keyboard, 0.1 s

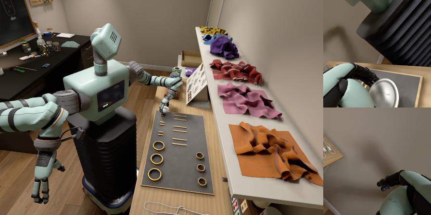R -283 531 291, 0 100 0, -9 0 -100, 81, tips 13 -10 103, 18 89 104, 3 90 105. L 78 791 1023, -1 100 0, 61 1 80, 63, tips 13 0 104, 18 -75 105, 4 -75 105. Base. Camera 852, 4 61 79, 100 -7 0

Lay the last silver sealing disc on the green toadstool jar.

L> d4 r9 w15 q6 x2
